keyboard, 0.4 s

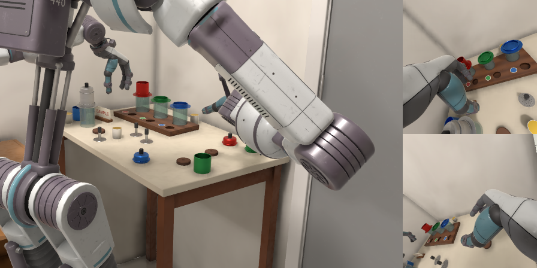R 68 410 1577, -58 38 72, 78 -1 63, 41, tips 21 16 154, 22 100 155, 8 55 93. L -302 428 1910, 0 100 1, -51 1 -86, 69, tips 22 -13 153, 34 -102 154, 9 -103 155. Base. Camera 581, 1 30 95, 100 -4 0

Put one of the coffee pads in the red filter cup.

L> a34 f37 s70
